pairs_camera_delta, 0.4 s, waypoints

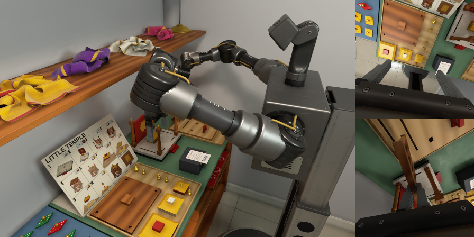R -11 -83 1491, -21 94 28, 73 34 -59, 11. L -80 49 956, 0 86 51, 37 -47 80, 110. Base. Camera 884, 0 -86 -51

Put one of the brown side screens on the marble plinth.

R: position x=-115 y=+56 z=-90 rotation rx=+0.1 ry=+19.7 rz=+11.7 grip=-11 | L: position x=+0 y=+0 z=+0 | base forward=+0 left=+0 turn_left=+0.0
